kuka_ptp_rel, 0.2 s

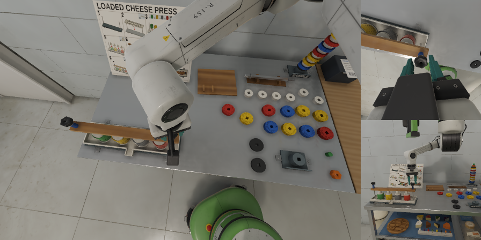R joints 31 93 -108 127 -98 74 -77, 606 151 180, 0 0 -100, -11 -99 0, 42. Torso joints 489. Base. Head -24 69. Camera 493 172 584, 33 -15 -93, -41 -91 0

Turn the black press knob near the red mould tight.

PTP_REL {A1 -0.92, A2 1.80, A3 -1.26, A4 -0.27, A5 1.00, A6 -1.71, A7 -25.08}
